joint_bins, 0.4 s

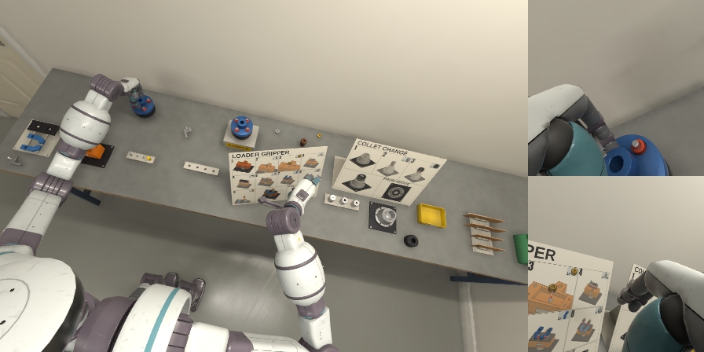R joints 4 65 19 134 24 -81 60, 567 -517 246, 30 -17 -94, 81 -48 35, 119, tips 21 -14 152, 30 130 154, 6 130 155. L joints 61 28 -24 79 24 -77 26, 893 320 100, 1 -2 -100, -98 -17 -1, 20, tips 21 -29 153, 23 -83 154, 9 -56 79. Torso joints 520. Base. Camera 231 -329 1169, 37 -3 -93, 20 -97 11

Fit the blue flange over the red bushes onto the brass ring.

128 128 128 128 128 128 128 255 128 128 128 128 128 128 128 128 128 128 128 128 128 128 128 128 48 125 149 133 125 109 133 128 128 128 128 128 128 128
